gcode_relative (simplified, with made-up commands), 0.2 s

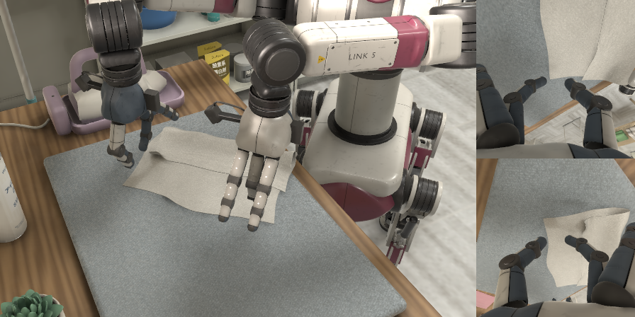R 706 -338 90, 0 0 -100, -100 8 0, 29, tips 0 -24 145, 23 103 129, 0 23 147, -23 103 129. L 724 -106 89, 5 -4 -100, -100 8 -6, 29, tips 0 24 145, 23 -102 130, 0 -22 147, -23 -103 129. Camera 1344 61 686, -72 -24 -65, -31 95 -1

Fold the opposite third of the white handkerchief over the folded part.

T1 G91 G1 X3.1 Y0.4 Z-20.2 A-0.1 B0.2 C0.8 S30.0
T2 G91 G1 X-0.5 Y1.7 Z-19.9 A0.9 B1.6 C1.3 S29.1
